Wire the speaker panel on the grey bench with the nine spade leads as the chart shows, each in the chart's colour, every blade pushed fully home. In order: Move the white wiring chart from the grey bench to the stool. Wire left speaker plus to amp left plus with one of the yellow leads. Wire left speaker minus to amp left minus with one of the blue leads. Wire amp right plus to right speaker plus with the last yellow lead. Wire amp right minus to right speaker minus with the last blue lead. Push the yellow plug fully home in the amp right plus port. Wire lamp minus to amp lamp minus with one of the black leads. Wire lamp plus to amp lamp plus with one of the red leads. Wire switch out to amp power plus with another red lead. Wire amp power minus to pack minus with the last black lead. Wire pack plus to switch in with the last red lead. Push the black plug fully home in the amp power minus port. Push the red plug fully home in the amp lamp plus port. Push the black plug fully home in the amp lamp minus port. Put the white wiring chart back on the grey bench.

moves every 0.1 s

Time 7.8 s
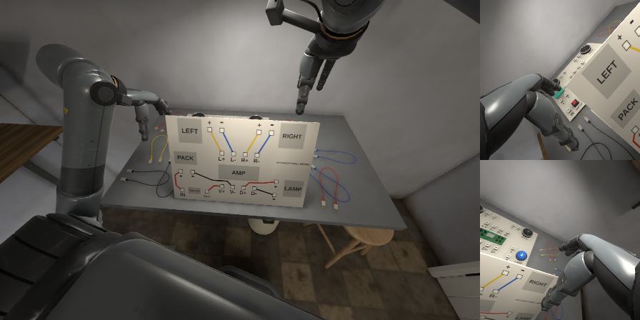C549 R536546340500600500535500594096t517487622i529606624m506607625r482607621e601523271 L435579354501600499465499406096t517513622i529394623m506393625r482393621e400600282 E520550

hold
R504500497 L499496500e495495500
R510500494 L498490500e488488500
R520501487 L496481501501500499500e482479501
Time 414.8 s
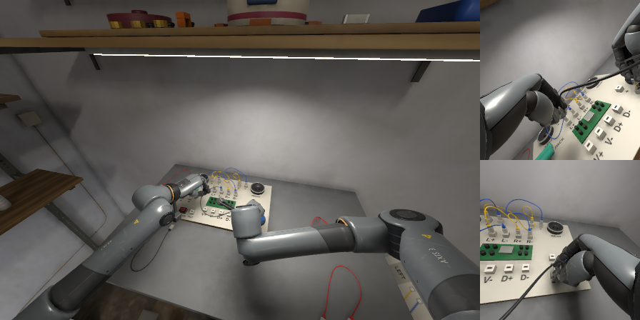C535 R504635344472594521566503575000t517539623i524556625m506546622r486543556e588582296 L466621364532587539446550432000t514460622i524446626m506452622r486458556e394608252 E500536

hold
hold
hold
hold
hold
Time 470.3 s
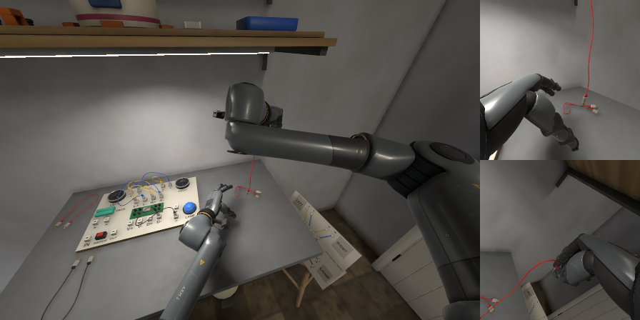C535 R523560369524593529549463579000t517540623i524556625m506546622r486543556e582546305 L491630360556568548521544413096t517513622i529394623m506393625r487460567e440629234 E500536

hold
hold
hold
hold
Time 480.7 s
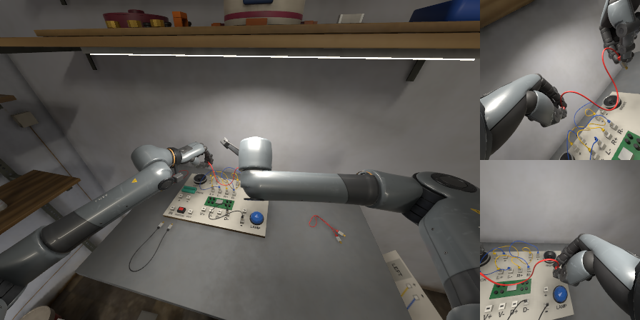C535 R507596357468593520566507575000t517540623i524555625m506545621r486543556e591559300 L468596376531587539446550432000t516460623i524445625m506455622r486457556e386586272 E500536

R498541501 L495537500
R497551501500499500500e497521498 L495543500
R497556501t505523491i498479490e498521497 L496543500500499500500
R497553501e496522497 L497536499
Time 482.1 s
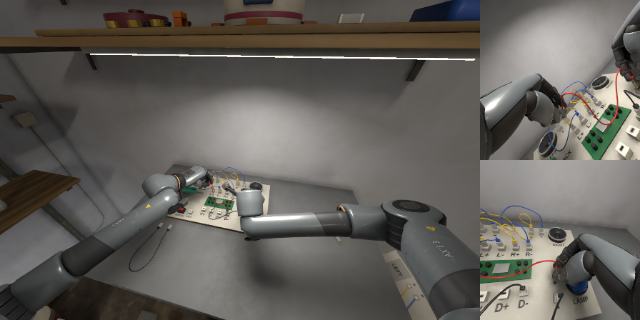C535 R505635357468593520566507575000t516539624i524555625m506545622r486543556e588577298 L466621376530587539447550431000t516460623i524445625m506455622r486457556e390597266 E500536

R501501500499499500500
R502502501
R502502502499498500500
R502502502
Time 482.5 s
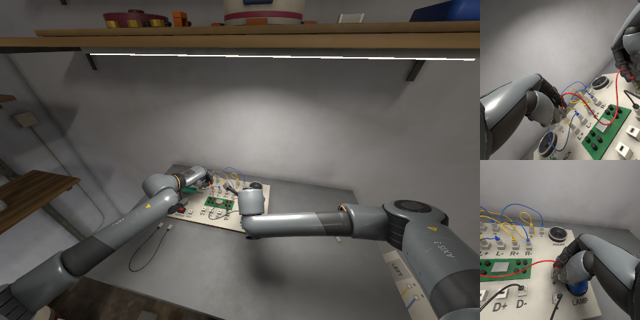C535 R506636358468593518564508577000t516539624i524555625m506545622r486543556e588576298 L466621376530587539447550431000t516460623i524445625m506455622r486457556e390597266 E500536

R501502501
R501503500
R500503500
R500502500
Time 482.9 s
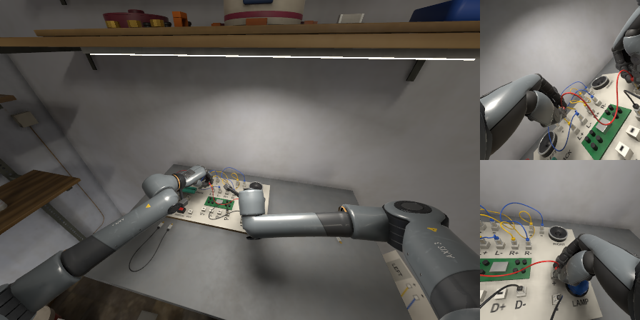C535 R506637358468593518564508577000t516539624i524555625m506545622r486543556e589577298 L466621376530587539447550431000t516460623i524445625m506455622r486457556e390597266 E500536

hold
hold
Lt506477490i498519491
hold
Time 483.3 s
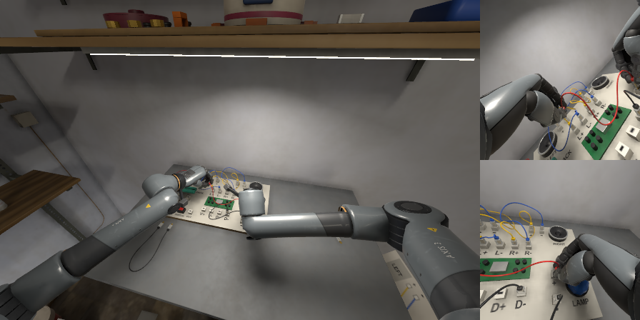C535 R506637358468593518564508577000t516539624i524555625m506545622r486543556e589577298 L466621376530587539447550431000t517460623i524445625m506455622r486457556e390597266 E500536

hold
R500500500499499499500 Lt504474488i499516493
R500499500
R500499501499500500500
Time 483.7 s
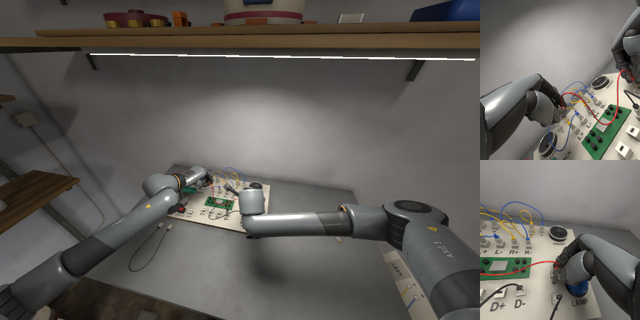C535 R506637358468593516563508577000t516539624i524555625m506545622r486543556e588577298 L466621376530587539447550431000t516460623i524445625m506456622r486457556e390597266 E500536

R501499501498500500500
R501500500
R500501500
R500502500
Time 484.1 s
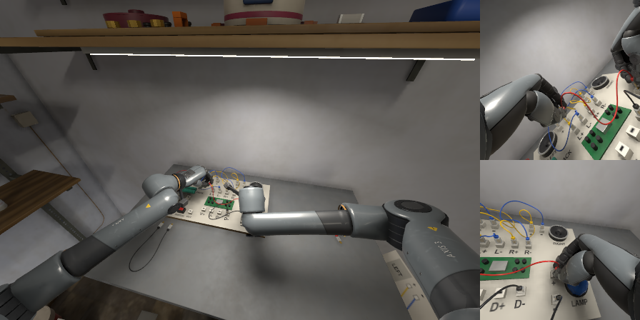C535 R506637358468594515563509577000t516539624i524555625m506545622r486543556e588576298 L466621376530587539447550431000t516460623i524445625m506456622r486457556e390597266 E500536

R500503500
hold
hold
hold
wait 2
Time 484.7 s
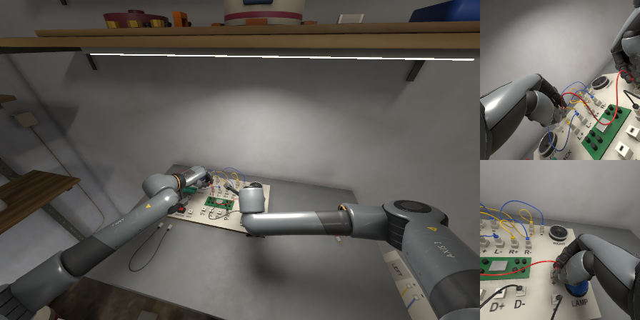C535 R506637358468594515563509577000t516539624i524555625m506545622r486543556e588577298 L466621376530587539447550432000t516460623i524445625m506456622r486457556e390597266 E500536

R500503500
R500506500
R500507499
R500508499
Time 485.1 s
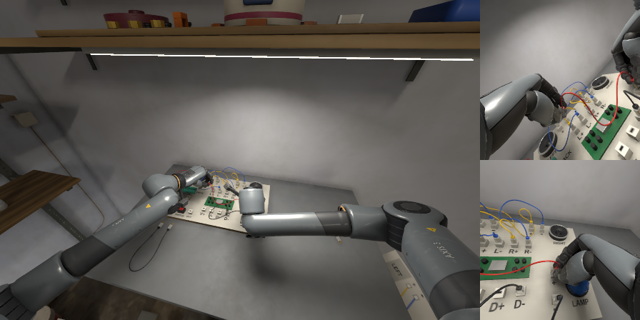C535 R506638359468594515563509577000t516539624i524555625m506545622r486543556e588577298 L466621376530587540447550432000t516460623i524445625m506456622r486457556e390597266 E500536

R500510500499500499500
R500511500
R500510500
R500511499
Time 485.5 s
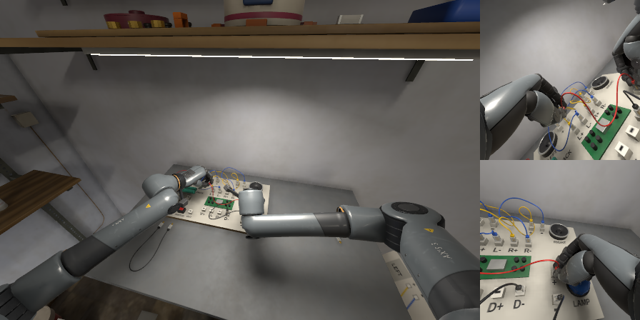C535 R506639359469594515563509577000t516539624i524555625m506545622r486543556e588578298 L466621376530587540447550432000t516460623i524445625m506456622r486457556e390597266 E500536

R500513499
R500515499 L500501502
R500501501499500500500t504529487i499485494
hold
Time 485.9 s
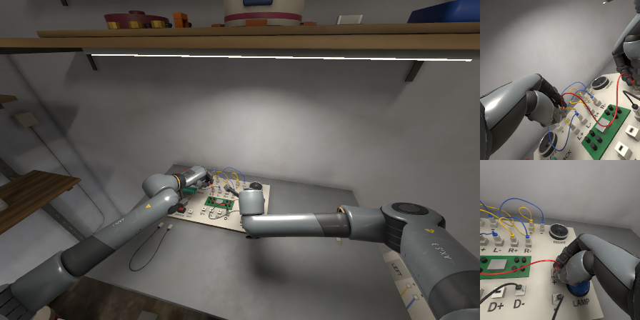C535 R506639359468594515563509577000t516540624i524555625m506545622r486543556e588578298 L466621376530587540447550432000t516460623i524445625m506456622r486457556e390597266 E500536

hold
Rt505528487i499483493
hold
hold
hold
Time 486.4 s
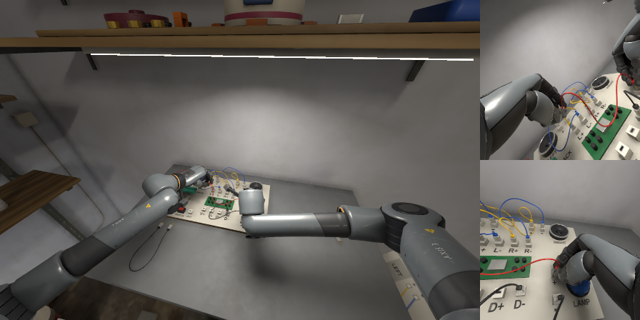C535 R506639359468594515563509577000t516540623i524556625m506545622r486543556e588578298 L466621376530587540447550432000t516460623i524445625m506456622r486457556e390597266 E500536

R500500501
hold
R500501501
hold
R500500500
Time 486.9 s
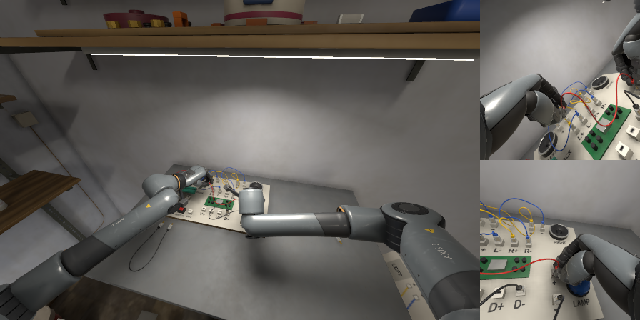C535 R506639359468594515563509577000t516540623i524556625m506545622r486543556e588578298 L466621376530587539447550432000t516460623i524445625m506456622r486457556e390597266 E500536

hold
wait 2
Rt505526488
R500501500t502513495i499491497m500496498
R501502499499500500500t500499500i500501500m500501500
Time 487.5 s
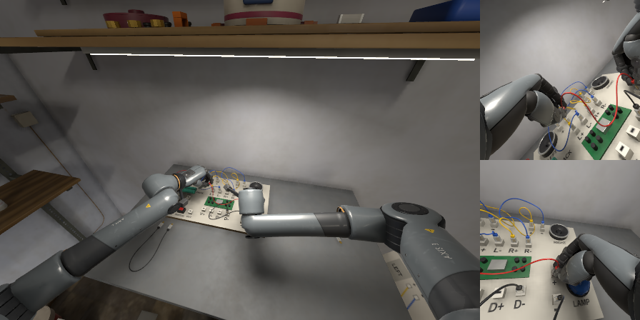C535 R506639359468594515563509577000t516540624i524556626m506545622r486543556e588578298 L466621376530587539447550431000t516460623i524445625m506456622r486457556e390597266 E500536

hold
Rt500499500i500502500m500502500
Rt500499500i500502500m500502500
R500501500t499497500i500503500m500503500
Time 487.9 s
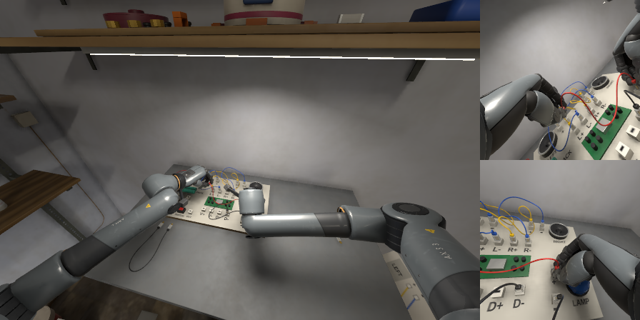C535 R506639358468594514563510577000t517538624i525559626m506547622r486543556e588578298 L466621376530587539447550431000t516460623i524445625m506456622r486457556e390597266 E500536

Rt500492500i501508499m500513502r500498504
Rt500490500i501508499m500516502r500499505
Ri501505499m500514502r500499505
Rm500508501r500499506
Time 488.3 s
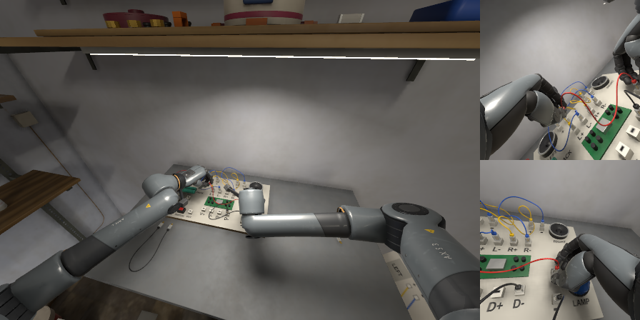C535 R506639358469594514563510577021t516528624i525567624m506564624r487542562e588578297 L466621376530587539447550431000t516460623i524445625m506456622r486457556e390597266 E500536

hold
Rr500499504
R501498499
R501495499 L501498499499499500500
